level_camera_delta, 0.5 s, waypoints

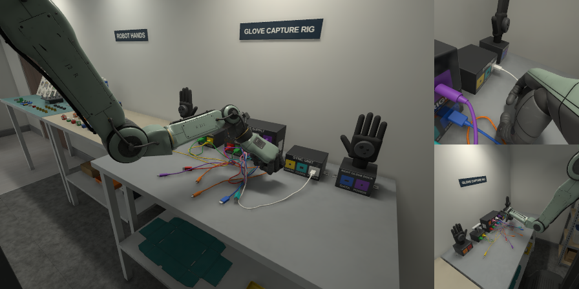R 198 425 743, 21 94 27, 81 -2 -58, 7, tips 22 37 129, 24 75 131, 8 52 90, -14 48 80. Base. Camera 467, 0 40 92, 100 -1 0

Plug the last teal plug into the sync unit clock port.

R511515508500500500497t500501499i500497499m499500500r500499500 B500500500
